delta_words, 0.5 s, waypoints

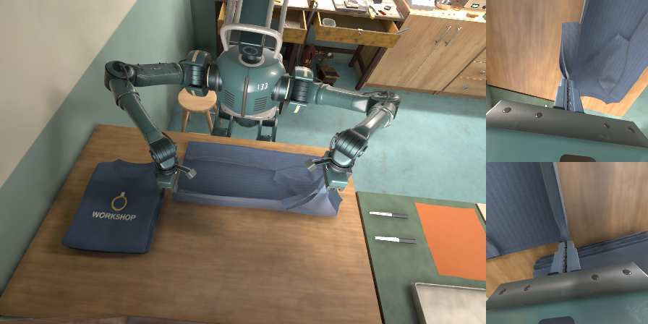R -202 773 368, -1 99 -11, -8 -11 -99, 4. L 301 643 321, 0 99 -11, 9 10 99, 3. Base. Camera 1663, 6 84 54, 100 -7 0

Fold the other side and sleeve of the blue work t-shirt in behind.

R right 14 near 8 tipaway 0 open 3 L right 13 near 10 open 3 B495485501
